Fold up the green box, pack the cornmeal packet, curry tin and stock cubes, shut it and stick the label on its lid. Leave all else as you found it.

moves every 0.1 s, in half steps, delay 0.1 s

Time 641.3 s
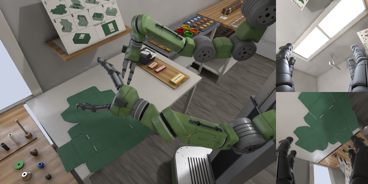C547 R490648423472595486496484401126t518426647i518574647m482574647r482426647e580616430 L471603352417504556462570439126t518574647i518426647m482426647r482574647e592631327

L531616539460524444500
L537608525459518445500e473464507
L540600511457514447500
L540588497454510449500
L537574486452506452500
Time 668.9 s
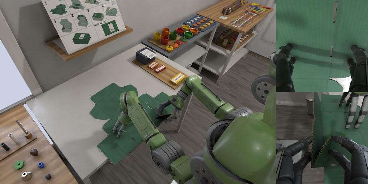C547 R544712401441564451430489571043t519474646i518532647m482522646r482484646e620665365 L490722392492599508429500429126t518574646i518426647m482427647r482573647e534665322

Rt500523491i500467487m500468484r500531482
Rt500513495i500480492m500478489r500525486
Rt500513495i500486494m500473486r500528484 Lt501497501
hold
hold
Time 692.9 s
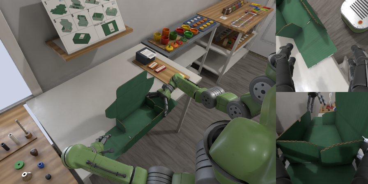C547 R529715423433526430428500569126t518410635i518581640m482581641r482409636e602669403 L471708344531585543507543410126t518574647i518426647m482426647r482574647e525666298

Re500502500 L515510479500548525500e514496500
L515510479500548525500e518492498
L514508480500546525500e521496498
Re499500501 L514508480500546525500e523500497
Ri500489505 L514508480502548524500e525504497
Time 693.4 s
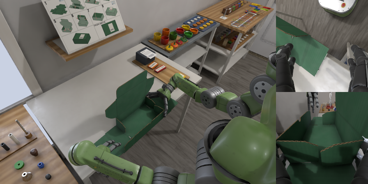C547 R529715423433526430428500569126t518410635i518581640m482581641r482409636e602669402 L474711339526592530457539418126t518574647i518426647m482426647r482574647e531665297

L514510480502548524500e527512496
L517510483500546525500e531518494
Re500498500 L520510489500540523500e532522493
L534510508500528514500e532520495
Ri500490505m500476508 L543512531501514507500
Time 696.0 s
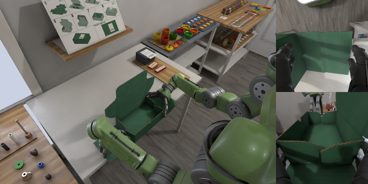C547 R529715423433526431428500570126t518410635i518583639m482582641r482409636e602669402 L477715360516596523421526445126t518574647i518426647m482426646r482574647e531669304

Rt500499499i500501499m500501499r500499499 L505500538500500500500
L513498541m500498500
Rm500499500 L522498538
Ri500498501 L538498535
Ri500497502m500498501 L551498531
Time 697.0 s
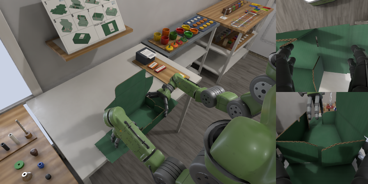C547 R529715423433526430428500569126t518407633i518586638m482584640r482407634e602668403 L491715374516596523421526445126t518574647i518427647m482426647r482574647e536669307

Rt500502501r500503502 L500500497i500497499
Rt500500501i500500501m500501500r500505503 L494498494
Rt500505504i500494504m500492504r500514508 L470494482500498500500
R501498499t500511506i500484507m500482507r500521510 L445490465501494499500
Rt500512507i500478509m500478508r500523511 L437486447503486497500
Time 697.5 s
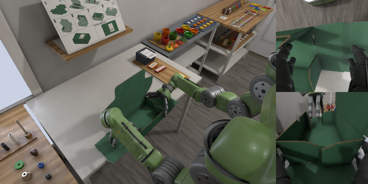C547 R529715423433526430428500569126t518410635i518583640m482582641r482410636e602668403 L485714370516596523422527443126t518574647i518425646m482426647r482574647e533668307

Rt500510505i500483506m500479507 L441484431503478494500i500501500
Rm500479507 L448488421508478489500
L454496413515482484500i500501501
R506500491500502500500i500486506 L460506407524490481500
R510502487 L464514406530496479500
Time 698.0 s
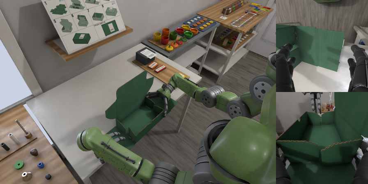C547 R529715422433526431428500570126t518410635i518581641m482581641r482410636e602669402 L471713349523590538437543436126t518574647i518425646m482426647r482574647e528667299

R513502487500502500500 L464522408532496476500i500501500
R514502486 L464530411534496474500
R514502486 L467552414532496473500
R510502487500502500500 L470572422532494473500r500523494
R504502490 L478588442525494474500r500541490
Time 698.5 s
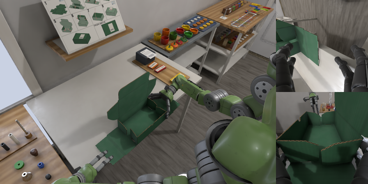C547 R532715420431526432430500571126t519411635i518581641m482581641r482410636e606671397 L461721327539566565451574454126t518574647i518426646m482426647r482559652e512665289

L483580469520494483500r500521493
R501502496500498500500 L499582496508496491500r500503499
L514584517500498497500r500496502
Rm500478507r500521509 L527570529
L533550535
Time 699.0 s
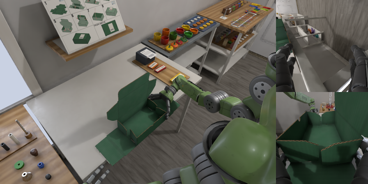C547 R532715419432526432429500571126t519411635i518581641m482581641r482410636e606671397 L461741325543555572460583461126t518574647i518426646m482426647r482576646e502669285

L537526539
L540508539r500499500
L528500525
hold
hold
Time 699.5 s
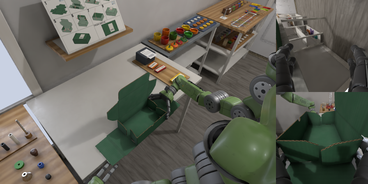C547 R532715419432526432429500571126t519411635i518581641m482581641r482410636e606671397 L469746333542556571459582459126t518574647i518426646m482426647r482574647e511675289

hold
L501476501499500501500t500494500i500506500m500505500r500495500
Rt500508504m500477507 L503454503497500503500t500489500i500512500m500511500r500489500
L503444503497500506500t500489500i500512500m500511500r500489500
L503444506497500506500t500491499i500511499m500510499r500490499
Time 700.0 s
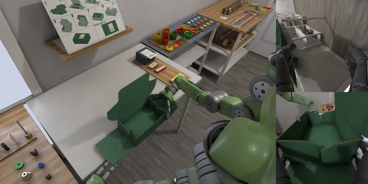C547 R532715419432526432429500571126t519410635i518581641m482581641r482410636e606671397 L468740334541558571458581458115t518566647i518435647m482435647r482565647e514675290

L506444508496500504500t500493500i500512500m500510500r500490500
L510442510496502504500t500495500i500512500m500510499r500489500e526492505
L514438514494502506500t500495500i500513500m500511499r500488500e530494507
Ri500486505 L517438517493500507500t500493500i500512500m500510500r500489500
L520438517493500507500t500492500i500510500m500511500r500489500
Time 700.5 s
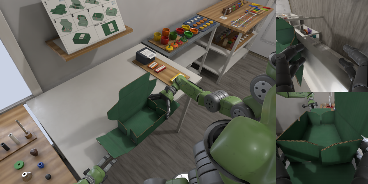C547 R532715419431526432429500571126t519410635i518581641m482581641r482410636e606670397 L471722337536565567453575453082t518554647i518455646m482455647r482547647e525672291

L520438520493502507500t500491500i500505500m500505500r500495500
L521444527492502506500t500491500i500504500m500504500r500495500
L526448534493502504500t500491500i500502500r500496500
L529452537493502504500t500501500i500505500m500506500r500494500
L530456541493504504500t500491499i500517497m500518497r500481497
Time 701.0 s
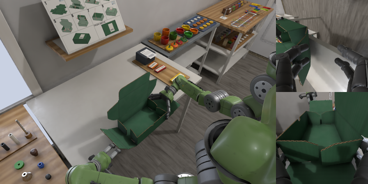C547 R532715419431526432430500571126t519410635i518581641m482581641r482410636e606670397 L477708344533572561448568448062t518542647i518464646m482463647r482539647e532668294

L531462545492504503500t500482497i500527493m500528493r500470493
Rt499509505i500488505m500476508 L534466545490504504500t500497500i500493501m500494500r500504500
L539472546490502504500i500481503
L543478548490502504500i500474504
L544486546490502507500i500482501
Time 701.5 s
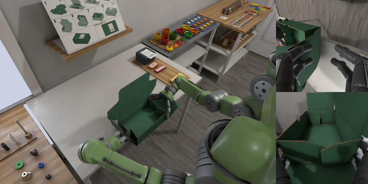C547 R532715419432526432429500571126t518410635i518581641m482581641r482410636e606670397 L487700357531579553444560443058t518538647i518463647m482464646r482535646e538666296

L544490546492502509500i500488500
L546498548490502507500
L546502545490500510500i500494499
L531506531
L513502510499500501500i500491500
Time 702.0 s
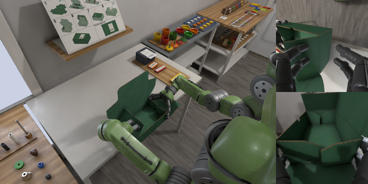C547 R532715419432526432429500571126t518410635i518581640m482581641r482410636e606670398 L497699368525585546438550439061t518538647i518461646m482462646r482537646e542667298

L503502500i500492501
Li500494501
Rt500506504i500491504m500482507r500516508 L503504500499498501500t500497500i500499501m500503500r500497500
Rt500502501i500497502m500494503r500505503 L509508508493500504500t500492500i500508501m500508500r500495500
Rt500500499i500501500m500501500r500499500 L517514517489500509500t500495500i500512500m500506500
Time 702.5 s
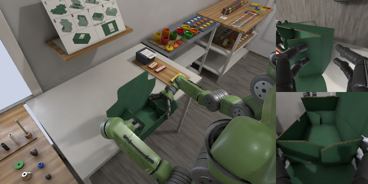C547 R532715419432526431429500570126t518409635i518582640m482582641r482409636e605670398 L498700369524587543438548438059t518535647i518461646m482465646r482535646e543667298

Rt500499499i500501499m500501499r500499499 L517520517486500511500t500495500i500511500m500505500r500495500
Rt500499499r500499499 L514522511483502511500t500495500i500505500m500504500r500495500
L510526507480502514500t500496500i500505500m500504500r500495500
L507532504478502517500t500499500i500502500m500501500r500499500
L506538506470500521500t500494498i500510498m500508498r500492498
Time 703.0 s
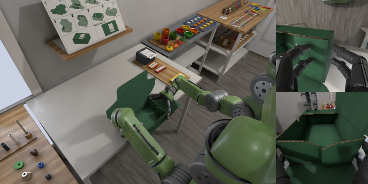C547 R532715419432526432429500571126t518407633i518586638m482584639r482407634e606670397 L501706372514595528432530433044t518528647i518469646m482471646r482529646e543668301

Ri500497502 L506544506468500524500t500489497i500516496m500515496r500485496
Ri500496502 L504530501479502519500t500494499i500509499m500508499r500492499
Rm500498501r500501501 L501512499t500505502i500496503m500494503r500505502
Ri500495502 L503506497499500501500t500508502i500492503m500490503r500508502
Rt500502501 Li500492503m500490503r500508502
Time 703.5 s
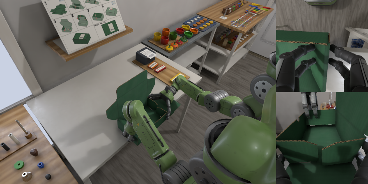C547 R532716419432526432429500571126t518407632i518585638m482584639r482406634e606670397 L502712373502599513429511430038t518527647i518473646m482474647r482526646e544669304

Ri500495502m500497501 Lt500502500i500495501m500496500r500503500
Rt499502502i500495503r500502501 Lm500500499
Lt500499500i500499500m500502499r500499500
Li500501500
Rt500503501r500502501 Lt500498500i500501500m500502500r500498500
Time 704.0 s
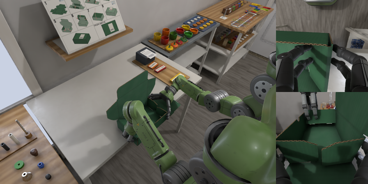C547 R532715419432526432429500571126t518407633i518584639m482583639r482407634e606670397 L502712373502599513429511430044t518528647i518469647m482471647r482529647e544669304

L497504497499500501500t500495500m500501500r500495500
Ri500495502 L494508494497500503500t500495500i500501499m500500501r500495500
L496510493496500504500t500495500m500500499r500495500
Rt500502502i500495503m500498502 L496510493496500504500t500495500m500501500r500495500
L496510493496500504500t500495500i500501500r500495500
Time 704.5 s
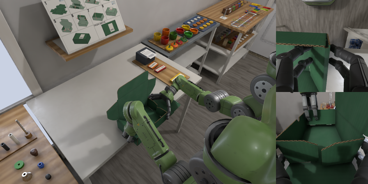C547 R532716419432526432429500571126t518408633i518583639m482583639r482407634e606670397 L501714372500599510429507430037t518521647i518469646m482470646r482522647e544670304

L496510493496500504500t500495500i500500501m500500501r500495500
Rr500502501 L497510494496500504500t500495500i500500501r500495500e500510503
L496510493496500504500t500495500i500501500r500495500e500510503
Ri500495502 L496510493496500504500t500495500i500501500m500501500r500495500e500506503
Re499498501 L496508493496500504500t500495500r500495500e500506503
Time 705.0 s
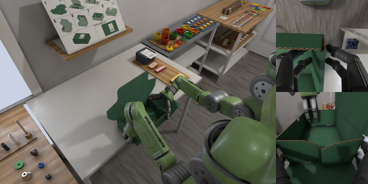C547 R532716419432526432429500571126t518408633i518583639m482583640r482408634e606671397 L500716371496600506429502430029t518513647i518468647m482469647r482515647e544671304

Rm500497501r500501501 Lt500495500r500495500
Lt500495500r500495500
Rm500497500 L500502497t500495500r500495500
Lt500499500r500495500
Lt500499499i500502499m500502499
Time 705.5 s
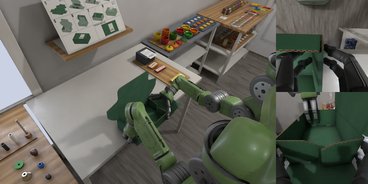C547 R532716419432526432429500571126t518408633i518583639m482583640r482407634e606670397 L499717370495600505429500430024t518507647i518468647m482469647r482508647e544672304

Rt499503501m500498501 Lt500490495i500516496m500516496r500487494
Lt500481490i500529490m500529490r500476485
Ri500497501 Lt500476486i500535486m500536485r500468478
Rr500502502 Lt500481488i500524490m500526489r500473481
Rm500498502 Lt500483489i500521491m500523490r500475483
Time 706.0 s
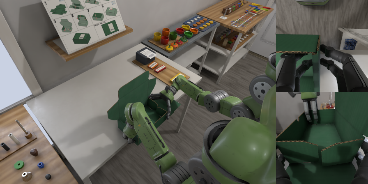C547 R532716419432526432429500571126t517408633i518583639m482584639r482407635e606670397 L499718370495600505429500430004t518500643i518481644m482482644r482501643e544672304

hold
Rt501498500i500504499m500503499r500503502
Rt501501501i500500501m500497501r500507504
Rt501504503i500494503m500493503r500510505
Rt500503501i500496502m500495502r500508504
Rt500500501i500498501m500498501r500504502 Lt500485491i500519492m500521491r500478485
Rt500499500i500501500m500499500r500501501 Lt500488493i500516495m500518493r500481488
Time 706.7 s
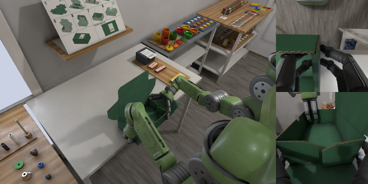C547 R532716419432526432429500571126t518409634i518585638m482584639r482409635e606670397 L499718370495600505429500430004t518500643i518481644m482481644r482501643e544672304

Rt500499500i500501500m500501500r500499500 Lt500489494i500513496m500515495r500483490
Rt500499498i500502499m500501499r500498499 Lt500490495i500511496m500513495r500485491
Rt500498498i500502499m500502499r500498499 Lt500491495i500510497m500512496r500485492
Rt500497497i500502499m500502498r500497499 L501496501m500511496r500486492
Rt500495496i500506497m500507496r500494496 Lt500492495i500509497r500487492
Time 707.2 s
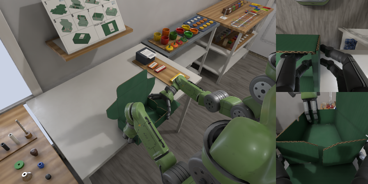C547 R532716419432526432429500571126t518406632i518590636m482586638r482406634e606670397 L499717370495600505429500430004t518501644i518480644m482481644r482501644e544672304

Rt500495497i500511494m500513493r500493496 Lt500492496m500511497r500488493
Rt500496497i500511493m500513493 Li500508498m500510497
Ri500509494
R504496501i500503498
R528486520t500499500i500499501m500501499 Lt500493496r500489494
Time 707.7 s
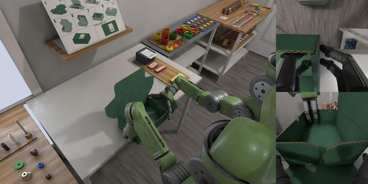C547 R532716419432526432429500571126t518400627i518605626m482601629r482397629e606670397 L499717370495600505429500430005t518500644i518480644m482480645r482501644e544672304

R554476539i500497502m500501499r500500499
R544482532
R517492511500500500500r500500499
R503498500
hold
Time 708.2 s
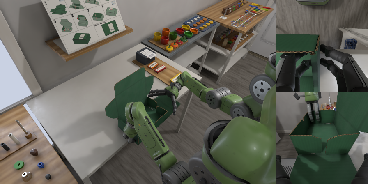C547 R540712425431526432430500571126t518399627i518602629m482602629r482399629e608668401 L499717370495600505429500430005t518500644i518480644m482480645r482501644e544672304

R503496494
R524478481
R546456464e529500447
R538434459
R514422457
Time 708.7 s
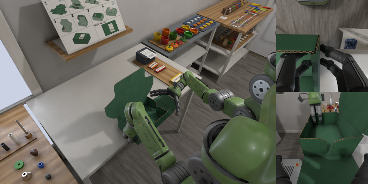C547 R546706421431526432430500571126t518399627i518602629m482602629r482399630e613667391 L499717370495600505429500430005t518500644i518480644m482480645r482501644e544671304

R483430452
R460446447
R443466438
R433480431497498500500
R432488427496496499500
